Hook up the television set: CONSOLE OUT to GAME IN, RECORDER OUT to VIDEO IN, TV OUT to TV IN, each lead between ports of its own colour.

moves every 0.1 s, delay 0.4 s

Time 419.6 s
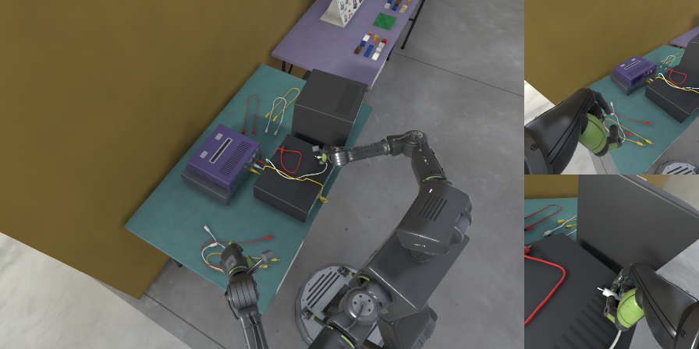C559 R570821457474596507527500596000t517535606i518556608m507543568r491540560l479540555e651757430 L486747317530590530570500429011t518472606i517434608m507457574r490460566l479460559e512736219

R501498500
R501495500m500501499r500501499l500501499
R501491500
R501489500
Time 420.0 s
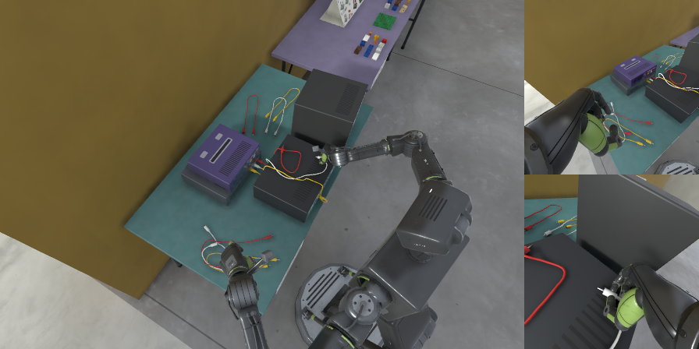C559 R570821456474596507527500596000t518536605i518556608m507543564r490540557l478541552e651757430 L486747317530590530570500429011t518472606i517434608m507457574r490460566l479460559e512736219

R501492500i504483488m500501499r500502499l500500499
hold
hold
hold
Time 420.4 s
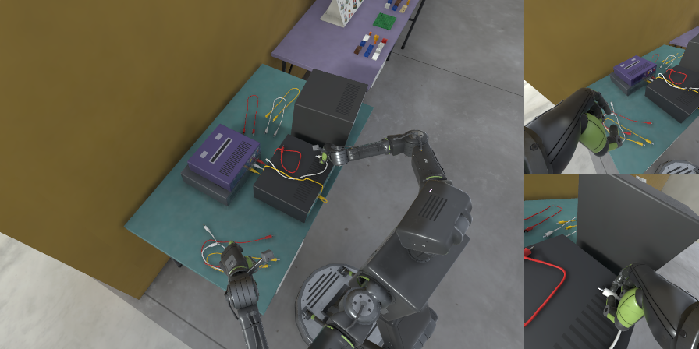C559 R570819456474596507527501596000t518536606i518556608m507544563r490541557l478542552e651757430 L486747317530590530570500429011t518472606i517434608m507457574r490460566l479460559e512736219

R503493498496500501500
R505488496491501503500
R506486493487502504500
R508486489485503505500
R509488488484504506500e517492499
